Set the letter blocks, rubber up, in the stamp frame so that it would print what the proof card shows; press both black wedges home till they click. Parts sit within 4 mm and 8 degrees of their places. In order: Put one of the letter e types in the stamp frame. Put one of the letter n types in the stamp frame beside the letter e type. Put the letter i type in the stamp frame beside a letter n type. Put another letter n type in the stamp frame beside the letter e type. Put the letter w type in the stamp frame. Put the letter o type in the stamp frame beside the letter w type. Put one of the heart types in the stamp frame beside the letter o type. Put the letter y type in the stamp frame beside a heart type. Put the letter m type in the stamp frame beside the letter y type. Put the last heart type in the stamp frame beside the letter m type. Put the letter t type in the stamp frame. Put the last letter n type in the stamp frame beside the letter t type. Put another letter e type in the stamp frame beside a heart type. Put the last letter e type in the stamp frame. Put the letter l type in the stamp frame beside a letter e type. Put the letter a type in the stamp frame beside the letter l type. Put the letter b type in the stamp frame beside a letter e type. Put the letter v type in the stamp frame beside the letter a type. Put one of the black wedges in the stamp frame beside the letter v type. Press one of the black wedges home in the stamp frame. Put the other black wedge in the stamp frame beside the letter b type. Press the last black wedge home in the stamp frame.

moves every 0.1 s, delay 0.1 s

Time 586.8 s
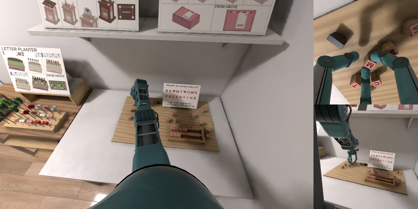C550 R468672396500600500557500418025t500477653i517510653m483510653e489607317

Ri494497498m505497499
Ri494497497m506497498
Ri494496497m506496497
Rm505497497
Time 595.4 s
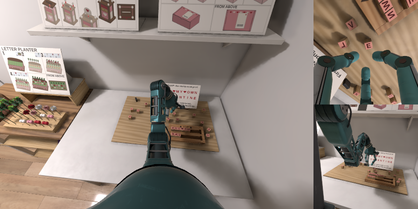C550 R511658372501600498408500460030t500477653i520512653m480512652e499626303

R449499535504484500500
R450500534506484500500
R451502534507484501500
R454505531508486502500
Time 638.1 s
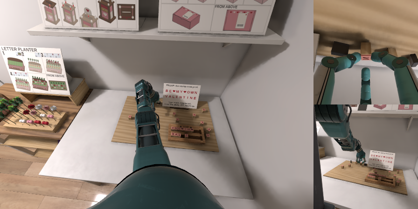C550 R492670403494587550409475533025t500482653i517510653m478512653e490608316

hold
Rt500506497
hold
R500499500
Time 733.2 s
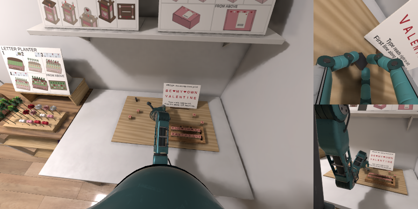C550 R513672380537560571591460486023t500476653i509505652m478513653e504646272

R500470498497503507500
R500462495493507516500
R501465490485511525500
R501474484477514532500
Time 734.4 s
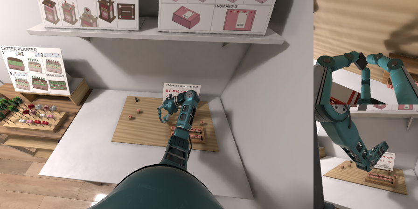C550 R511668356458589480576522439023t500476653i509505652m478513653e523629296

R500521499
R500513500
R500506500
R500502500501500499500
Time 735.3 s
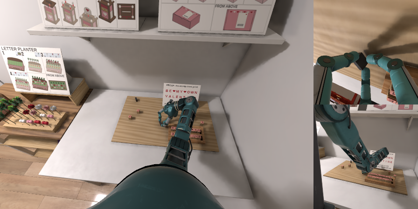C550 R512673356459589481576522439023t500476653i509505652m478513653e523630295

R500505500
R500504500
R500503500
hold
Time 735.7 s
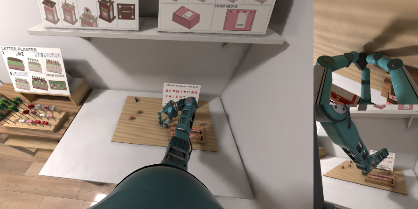C550 R512675356459589481576522439023t500476653i509505652m479512653e523629295

hold
Rt500495500m496502500
Rt500496498m497502499
Rt500496498
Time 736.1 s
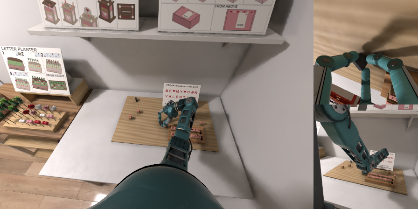C550 R512675356459589481576522439027t500472652i509505652m476514652e523629295

Rt500494499m496502500
Rt500496501
hold
Rt500500501
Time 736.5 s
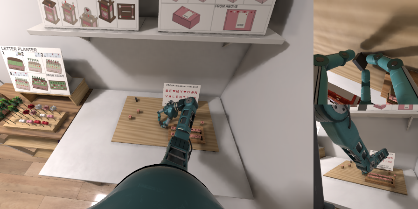C550 R511675356459589481576522439032t500469652i509505652m473515653e523630295

hold
Rt500501500
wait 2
R500493500i518510500
R500484500501499499500
R499474501504494493500
R498468502508490486500
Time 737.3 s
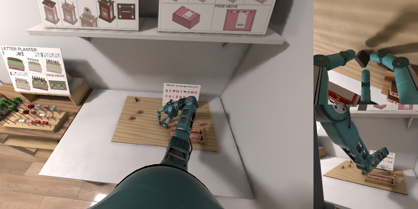C550 R512670356461590482578522441042t500469652i523513652m473516653e523629296

R497470501510492481500
R497479499510496480500
R496494497510502481500
R496505496509506484500
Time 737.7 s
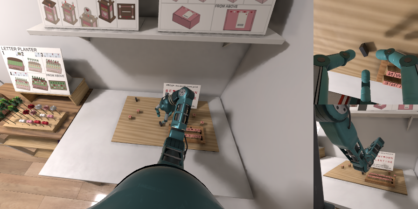C550 R512660357489599493587507450045t500469652i527516652m473516653e516633293

R498509497505505491500
R500508499
R501506501
hold
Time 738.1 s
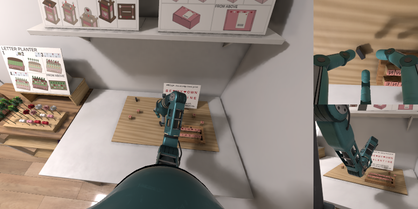C550 R511663356500600500584500446046t500469652i527516652m473516653e513636289

R500500500
hold
hold
hold
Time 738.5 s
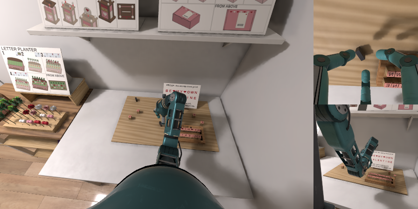C550 R511663356500600500584500446046t500469652i527516652m473516653e513636289

R500508500
R499516500
R499519499
R500516499
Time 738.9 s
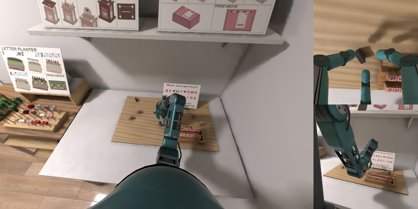C550 R511669356500600500584500446046t500469652i527516652m473516653e512638287

R500512500
R500507500
R500503500
R500501500
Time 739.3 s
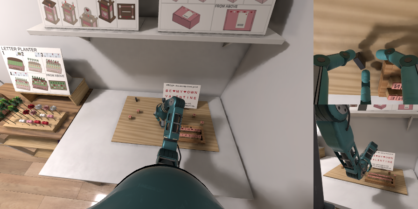C550 R511672356500600500584500446046t500469652i527516652m473516653e512639286

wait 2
Rt500505500m504498500
hold
Rt500505500m504498500
Rt500504500m504498500
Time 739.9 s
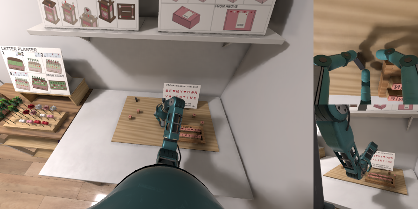C550 R511672356500600500584500446040t500473652i527516652m476514653e512639286

hold
Rt500503500m503498499
Rt500504500m505497499
Rt500505500
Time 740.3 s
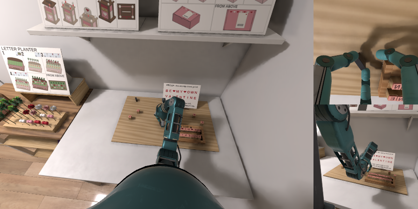C550 R511672356500600500584500446037t500476653i527516652m478513653e512639286

Rt500505500m505497499
Rt500506499m506496498
Rt500506497m507496497
Rt500504497
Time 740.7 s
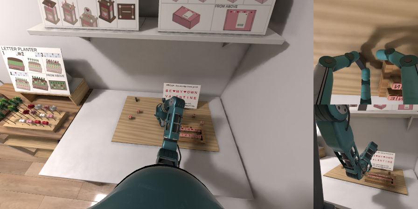C550 R511672356500600500584500446036t500477653i527516652m478513653e512638286

R500500500
R500492500
R501482500
R508470498501503501500
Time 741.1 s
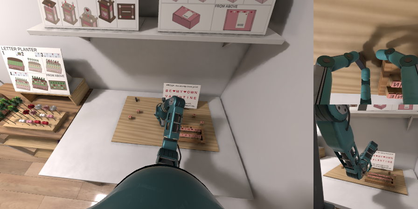C550 R511669356500600500584500446037t500476653i527516652m479512653e512638287

R518463495501506502500
R533465489500510502500
R546473483500515502500
R554483480501518502500
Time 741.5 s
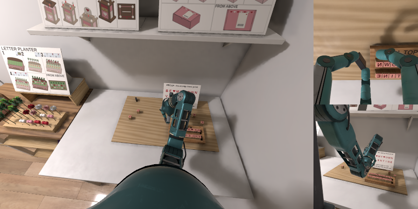C550 R524654351497600502575503434037t500476653i527516652m479512653e520636288

R557490478501518502500
R557495476501517501500
R556499475501516500500
R555502474500514499500
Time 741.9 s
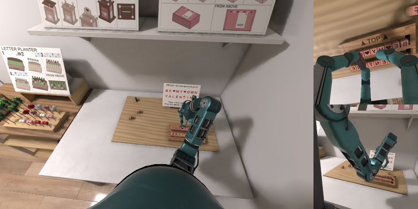C550 R549652341495600505555507417037t500476653i527516652m479512653e530636282

R554505473498512498500
R553510472497508497500
R548515473496505497500
R529521482496502498500
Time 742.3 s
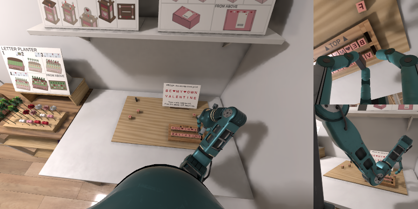C550 R573657328499600501543502410037t500476653i527516652m479512653e538635276

R510525492497499499500
R500521498
R498513500
R498506500500500499500
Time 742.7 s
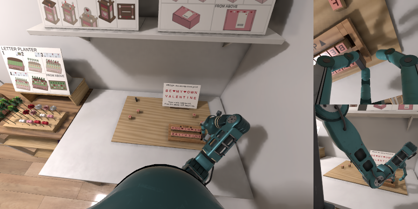C550 R574664327499600499545500410037t500476653i527516652m479512653e538637273

hold
hold
hold
R499500501500501499500
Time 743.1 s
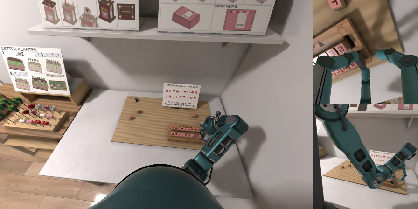C550 R573665327500600499544499410037t500476653i527516652m479512653e537637273

R499501501
R498502500500501499500
R498502500500501499500
hold
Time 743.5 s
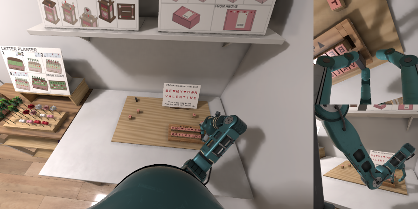C550 R573666327501600499543499410037t500476653i527516652m479512653e536638273

R500501500
R500501500
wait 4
R500501500
hold
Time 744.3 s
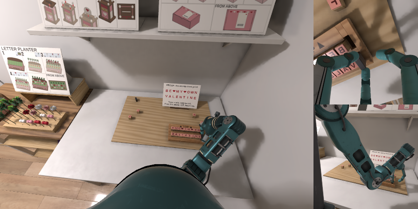C550 R573666327502600499543499410037t500476653i527516652m479512653e535638273

R500502500500501500500
R500502500
hold
hold
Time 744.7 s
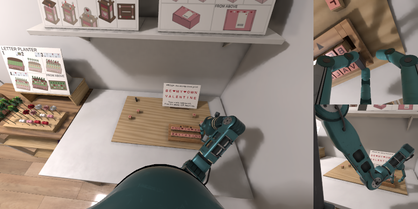C550 R573667327502600499542499409037t500476653i527516652m479512653e535638272

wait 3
R500499500
R500497500
R500496500
R500497500
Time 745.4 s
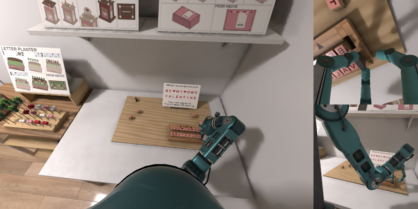C550 R573666327502600499542499409037t500476653i527516652m479512653e535638273

R500498500
hold
hold
hold
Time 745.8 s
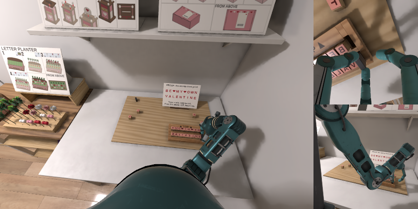C550 R573665327502600499542499409037t500476653i527516652m479512653e536638273

R499500500
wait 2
R499501500
hold
R500501500
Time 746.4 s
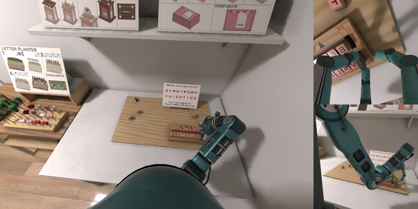C550 R572666327502600499542499409037t500476653i527516652m479512653e535638273

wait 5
R500501500
R500502500
R500502500
R500502500
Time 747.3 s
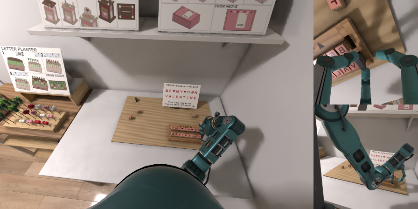C550 R573666327502600499542499409037t500476653i527516652m479512653e535639272

hold
hold
hold
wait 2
R499500500
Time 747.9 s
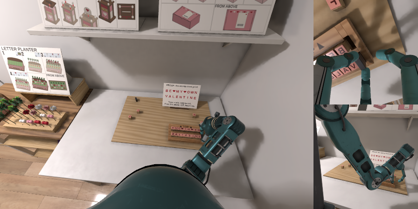C550 R573667327502600499542499409036t500476653i527516652m479512652e535639272

R499498500
R499497500
R500497500
hold
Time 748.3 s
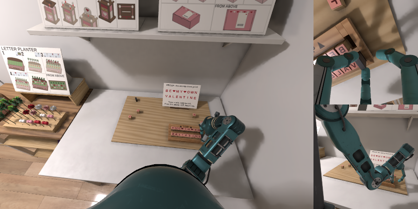C550 R572666327502600499542499409037t500476653i527516652m479512653e535638273

hold
R500499500
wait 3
R501500500
hold
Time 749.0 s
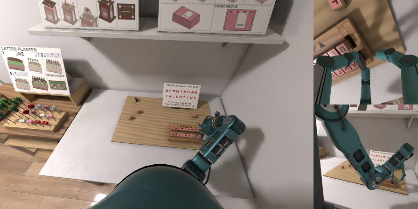C550 R573665327502600499542499409037t500476653i527516652m479512653e535638273

R501501500
R501501500
hold
hold
R500501500
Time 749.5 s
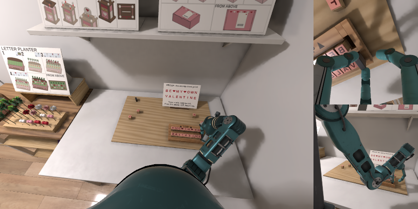C550 R573666327502600499542499409037t500476653i527516652m479512653e535638273

hold
R500500500
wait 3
R500501500
R500502500
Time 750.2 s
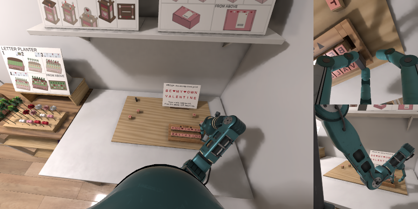C550 R573666327502600499542499409037t500476653i527516652m479512653e535638273

R500502500
R500502500
hold
hold
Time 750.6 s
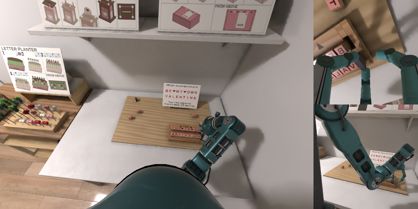C550 R573666327502600499542499409036t500476652i527516652m479512653e535638273

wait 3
R500500500
R500499500
R500498500
R500497500
hold
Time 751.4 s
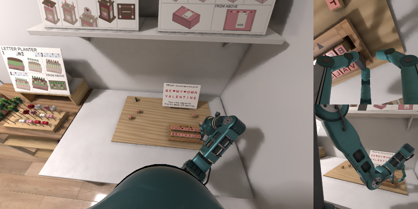C550 R573666327502600499542499409037t500476652i527516652m479512653e535638273

hold
hold
R500491500
R498482501
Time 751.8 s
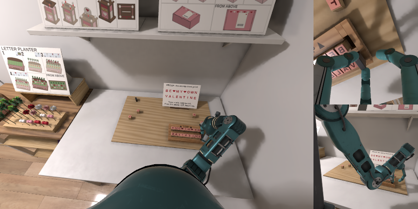C550 R573665327501600499542499409037t500476652i527516652m479512653e536638273

R490475506502500501500
R478473512504500501500
R464478519503497502500
R452486525502494502500
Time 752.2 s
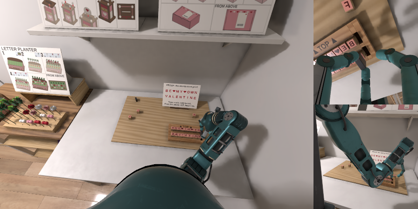C550 R564654332500600503543503410037t500476652i527516652m479512653e535637277

R446492527501490502500
R445495526500488501500
R445498525500486500500
R444501524499485500500
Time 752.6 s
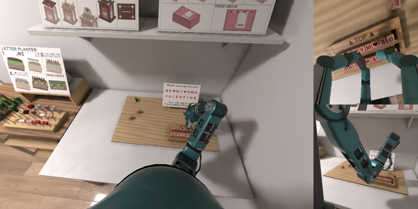C550 R544651342499600504556504417037t500476652i527516652m479512653e526637283

R444506523499484499500
R445511522499483499500
R449521519499484498500
R457529516500486498500
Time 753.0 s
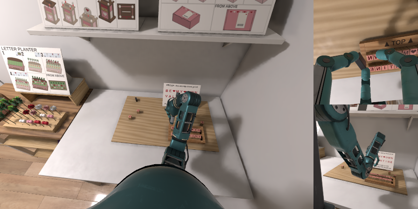C550 R520655352500600501574501433037t500476652i527516652m479512653e515636289

R474532509500491499500
R491528504
R500521500
R502513499
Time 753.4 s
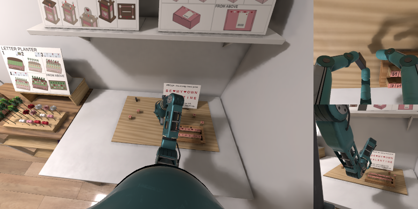C550 R510668355502600501581499442037t500476652i527516652m479512653e511639286

hold
R500502500
hold
hold
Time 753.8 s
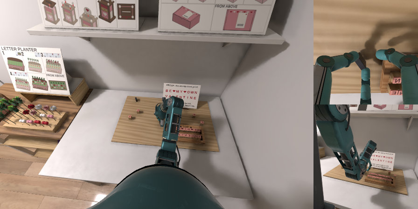C550 R510670355502600501581499441037t500476652i527516652m479512653e511639285

hold
R500501500
R500504500
R500505500
R500504500
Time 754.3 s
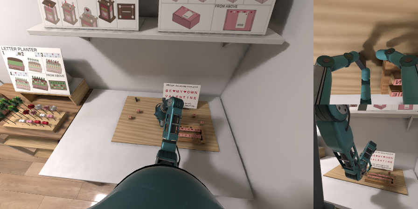C550 R510671355502600501581499441037t500476652i527516652m479512653e511639285

R501502500
hold
R500500500
hold
Rt500494500m496502500
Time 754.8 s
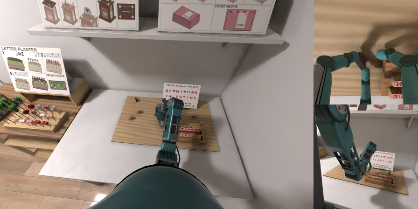C550 R511672355502600501581499441037t500476652i527516652m479512653e511640285

Rt500495499m497502499
hold
Rt500496500m496502500
Rt500498501
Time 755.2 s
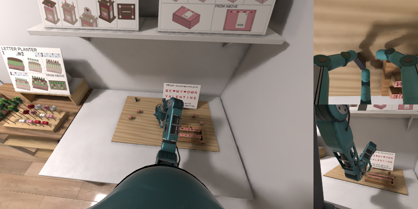C550 R510672355502600501581499441044t500470652i527516652m475514652e511640285

hold
hold
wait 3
R500492500t500505500i496497500m504497500
R499482501499501500500i491495500m509495500
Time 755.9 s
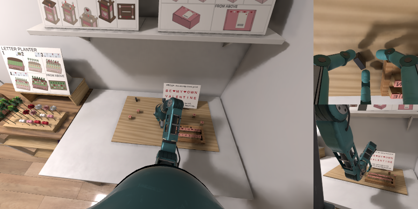C550 R510672355502600501581499441045t500469653i527516652m473515652e511639285

R496474507490509497500t500506500m505497500
R492472511479517493500t500505500i496498500m504498500
R489482512475522488500t500503500m501500500
R489498510476523484500t500504498i496497498m506497498
